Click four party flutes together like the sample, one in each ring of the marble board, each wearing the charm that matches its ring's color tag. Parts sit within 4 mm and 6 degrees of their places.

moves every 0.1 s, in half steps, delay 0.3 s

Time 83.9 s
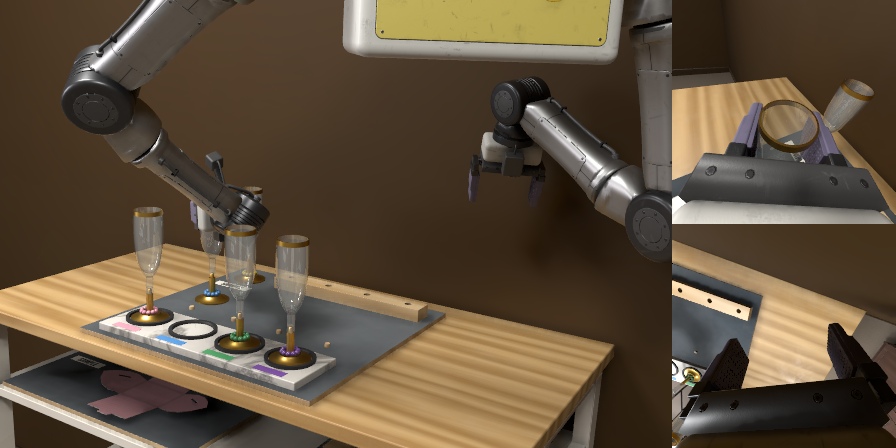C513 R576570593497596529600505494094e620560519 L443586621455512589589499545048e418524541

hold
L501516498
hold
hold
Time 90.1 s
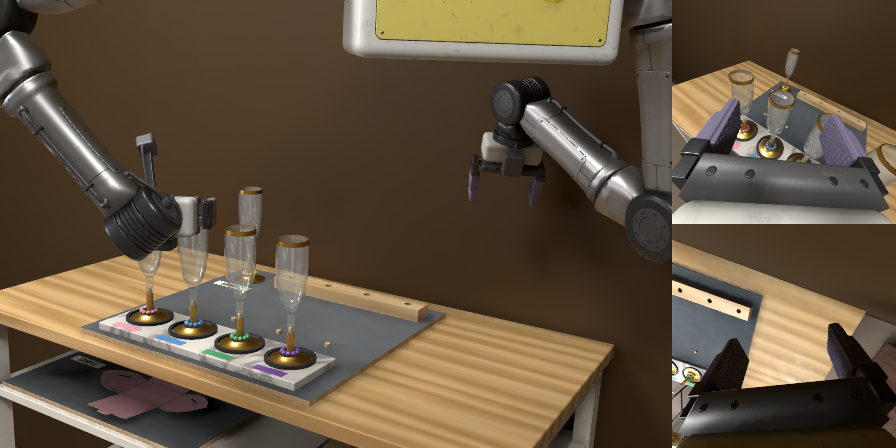C513 R576570593497596529600505494094e620560519 L444568543505512599600499495094e393496503

hold
hold
hold
hold
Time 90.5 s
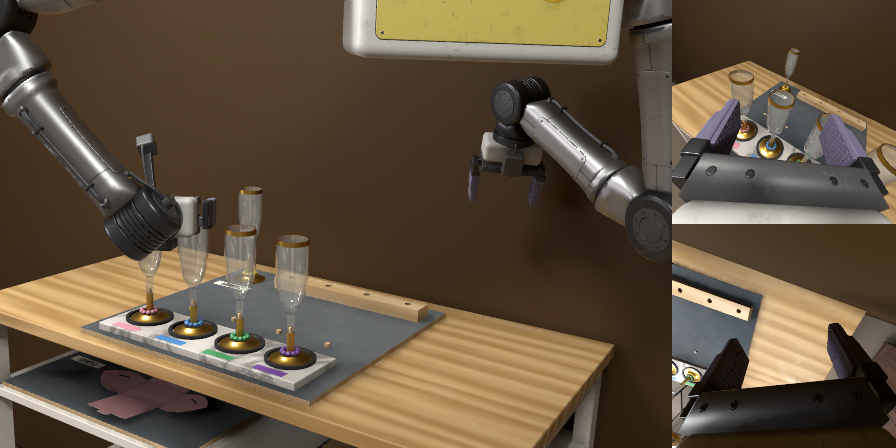C513 R576570593497596529600505494094e620560519 L444568543505512599600499495094e393496503

done
